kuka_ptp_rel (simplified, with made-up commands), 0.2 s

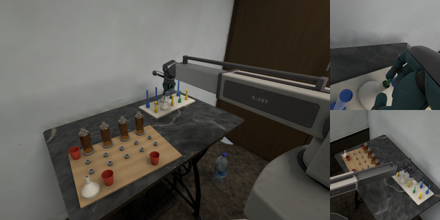R joints -4 86 258 -18 -56 50, 891 33 69, 4 16 -99, 81 -59 -6, 11, tips 18 27 104, 18 68 105, 6 36 86, -9 31 78, -18 32 70. Torso joints 561. Base. Camera -5 488 499, 78 -40 -48, -45 -89 1

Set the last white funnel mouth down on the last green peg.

PTP_REL {A1 -0.53, A2 2.89, A3 -7.0, A4 0.83, A5 -3.09, A6 -1.73}
GRIP(10.4)
